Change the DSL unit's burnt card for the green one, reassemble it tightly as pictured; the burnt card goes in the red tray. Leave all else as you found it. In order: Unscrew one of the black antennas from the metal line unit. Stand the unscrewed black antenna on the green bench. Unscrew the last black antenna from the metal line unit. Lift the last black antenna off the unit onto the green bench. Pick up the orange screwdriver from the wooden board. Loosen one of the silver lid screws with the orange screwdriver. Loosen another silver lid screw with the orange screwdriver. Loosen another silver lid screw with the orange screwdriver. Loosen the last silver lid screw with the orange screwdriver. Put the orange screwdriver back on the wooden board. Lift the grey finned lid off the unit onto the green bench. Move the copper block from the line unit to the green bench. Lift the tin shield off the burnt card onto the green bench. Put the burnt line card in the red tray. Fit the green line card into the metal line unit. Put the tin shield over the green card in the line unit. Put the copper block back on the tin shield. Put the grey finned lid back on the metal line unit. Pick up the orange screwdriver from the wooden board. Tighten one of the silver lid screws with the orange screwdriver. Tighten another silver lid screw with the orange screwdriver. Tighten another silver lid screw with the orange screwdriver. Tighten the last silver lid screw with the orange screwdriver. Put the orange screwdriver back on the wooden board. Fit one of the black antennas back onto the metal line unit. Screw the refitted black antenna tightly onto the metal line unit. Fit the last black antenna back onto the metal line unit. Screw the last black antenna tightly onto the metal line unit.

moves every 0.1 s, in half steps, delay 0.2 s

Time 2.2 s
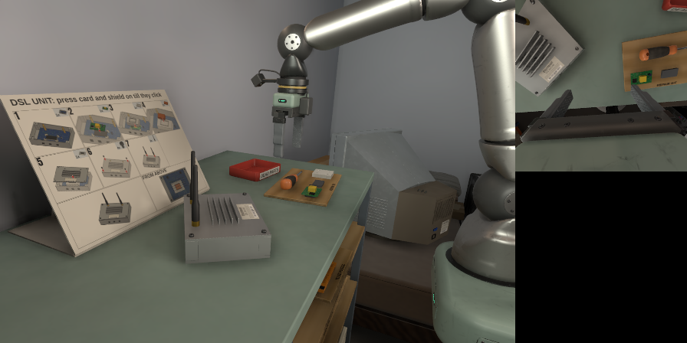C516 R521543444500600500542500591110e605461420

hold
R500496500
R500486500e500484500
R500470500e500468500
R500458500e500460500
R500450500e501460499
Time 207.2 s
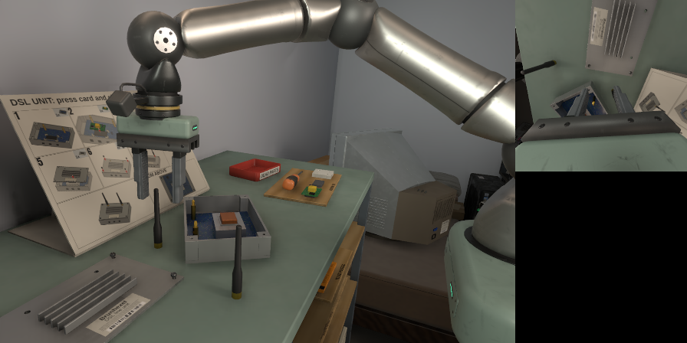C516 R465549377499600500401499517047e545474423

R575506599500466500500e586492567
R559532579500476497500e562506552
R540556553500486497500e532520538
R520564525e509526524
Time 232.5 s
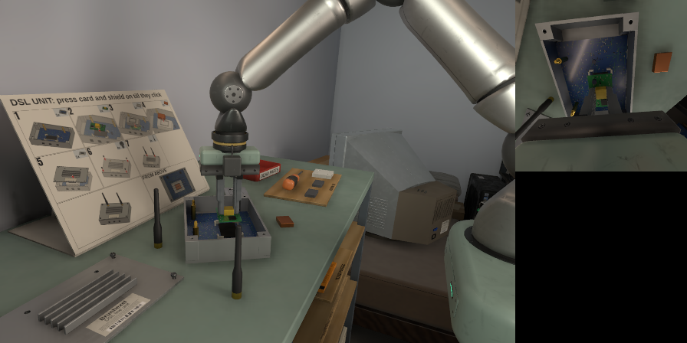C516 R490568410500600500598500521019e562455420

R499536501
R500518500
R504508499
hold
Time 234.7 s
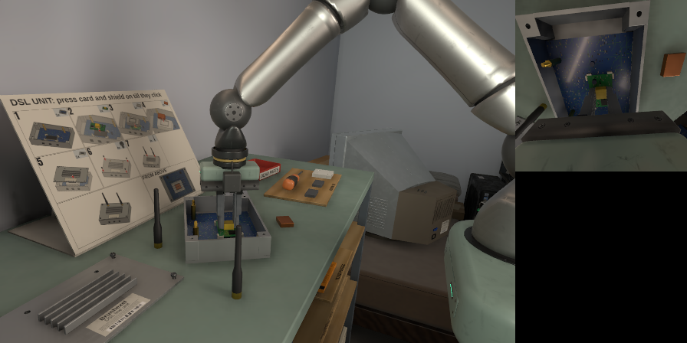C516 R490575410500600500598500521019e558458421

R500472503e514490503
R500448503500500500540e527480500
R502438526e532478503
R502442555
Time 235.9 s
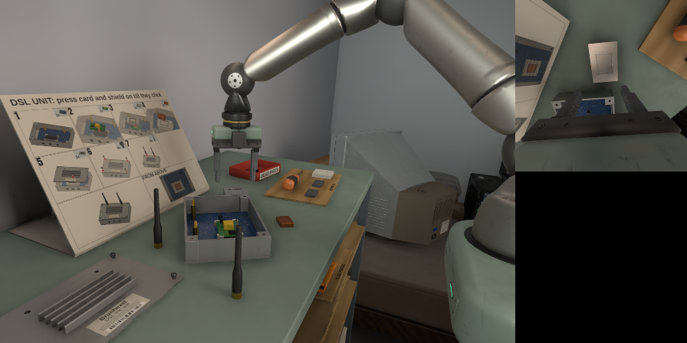C516 R491563451500600500598500521074e569461435

R499524517
R498510504
R500504500
hold
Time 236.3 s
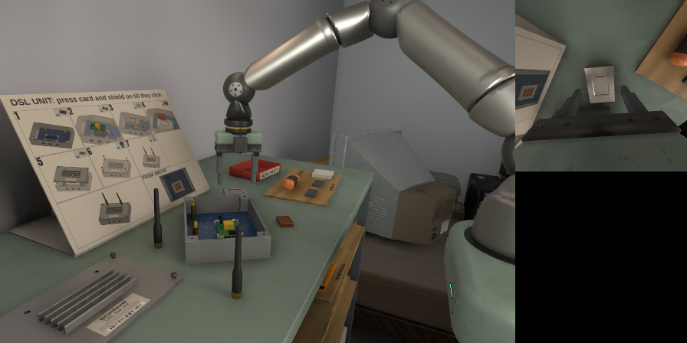C516 R491568459500600500598500521074e569467440

hold
hold
R499528499
R499554499
R499544499
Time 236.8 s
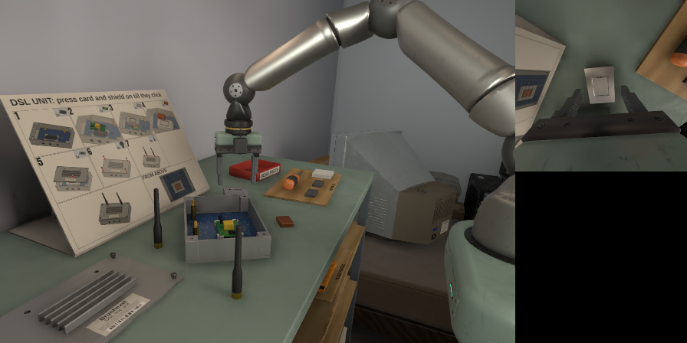C516 R491569459500600500598500521074e568467440

R500516500
hold
R500502500
R500500500500500500460
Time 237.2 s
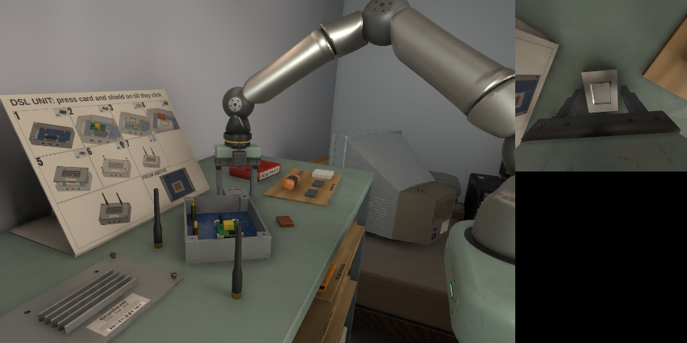C516 R491577459500600500598500521074e566471441

R500500500500500500460
R500500500500500500460
R500500500500500500490
R500500500500500500490
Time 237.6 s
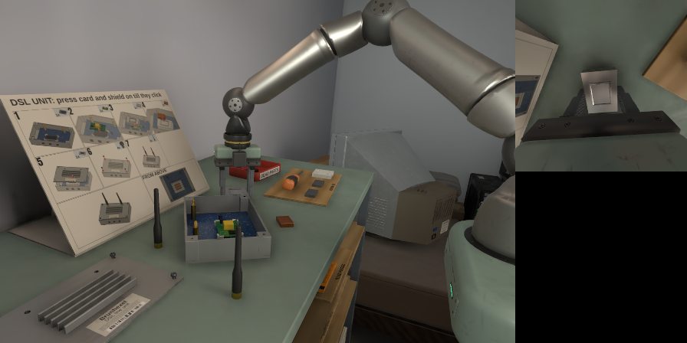C516 R491577459500600500598500521057e566471441

R500500500500500500490
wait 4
R500496500
R500488500
R500464500
R500442497e519474491
R500432473e519464482
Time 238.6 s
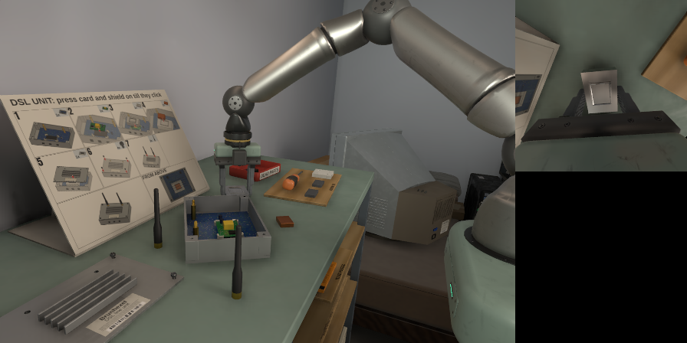C516 R491575459500600500598500521057e566470441

R499436446
R495458412
R496486387
R495498377e489468453
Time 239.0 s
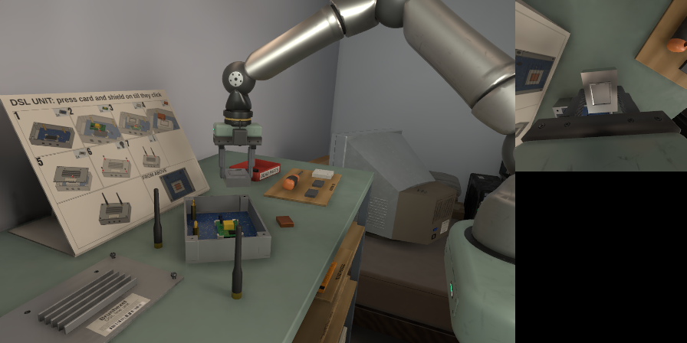C516 R491561451500600500598500521057e570462436

R496498378e488474457
R496500384e485478457
R497504394e483486461
R497518426
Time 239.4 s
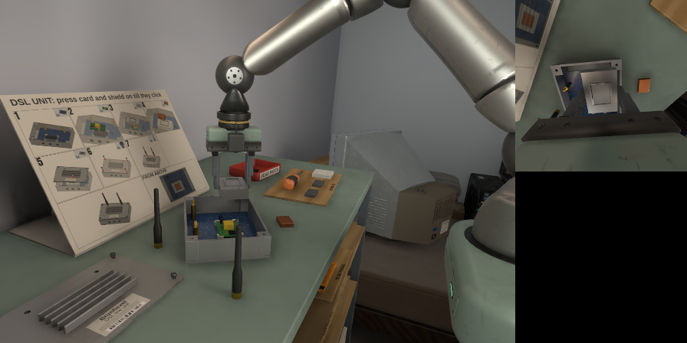C516 R490560424500600500598500521057e568455426

R497532459
R499528482
R500514494
hold
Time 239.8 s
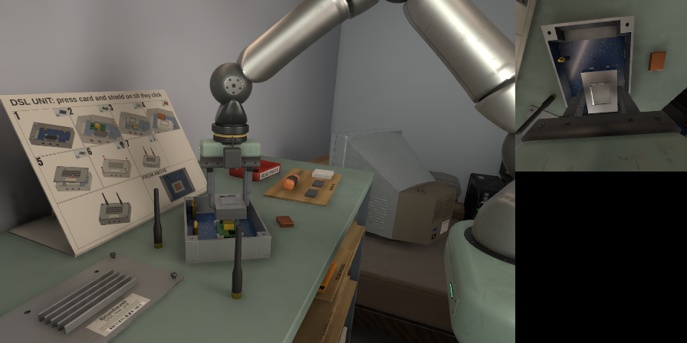C516 R490565410500600500598500521057e563454420

hold
hold
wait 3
R500522500
R499542501
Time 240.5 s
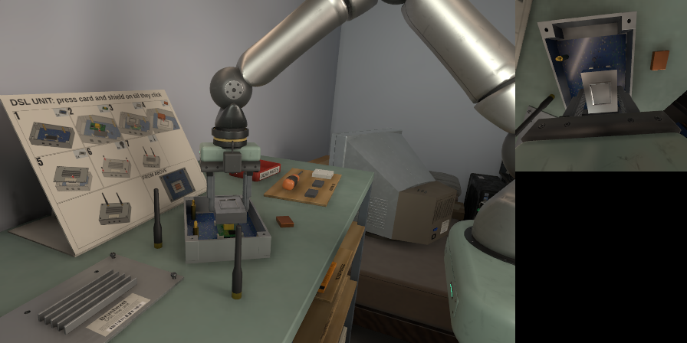C516 R490566410500600500598500521057e563454420

R499536501
R500518500
R501506499
R504504499
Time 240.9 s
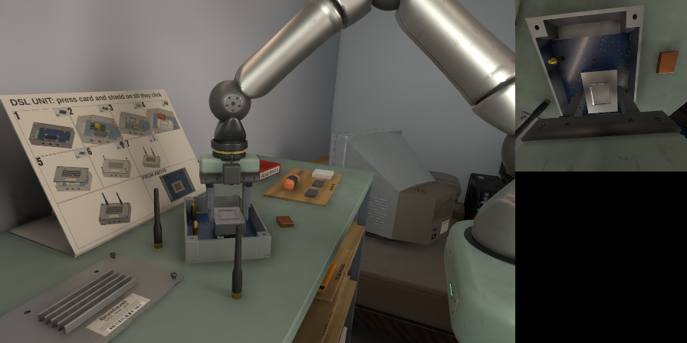C516 R490572410500600500598500521057e560457421

hold
R500506500
R499502501
hold
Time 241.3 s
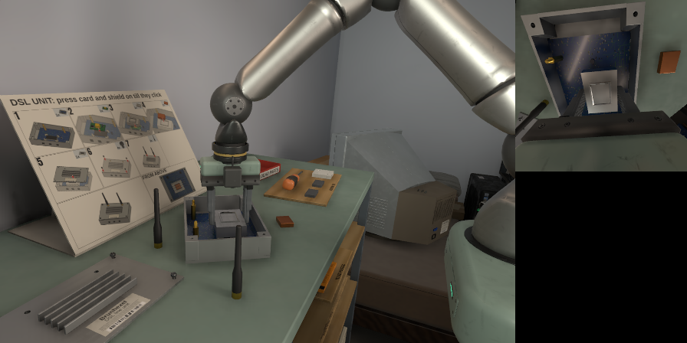C516 R490573410500600500598500521057e559457421

hold
R500506500
R500510500
R500512500
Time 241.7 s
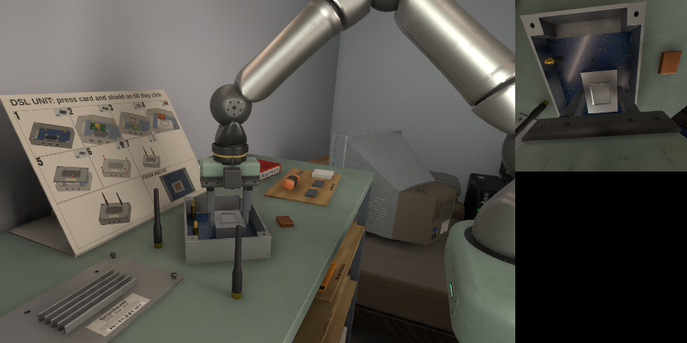C516 R490573410500600500598500521057e559458421

R500516500
R500520500
R500526500
hold
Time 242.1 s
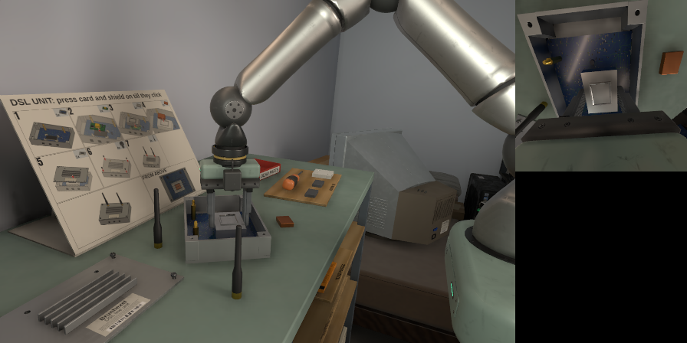C516 R490574410500600500598500521057e558458421

R500522500
R500512500
R500500500e504500504
R500496500e505500506
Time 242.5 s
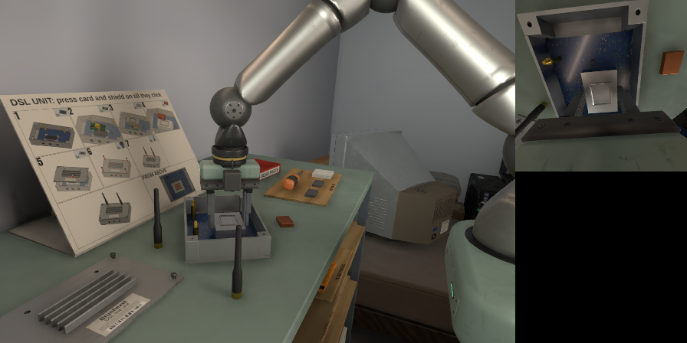C516 R490575410500600500598500521057e558458421

hold
hold
R500498500500500500517
R500494500
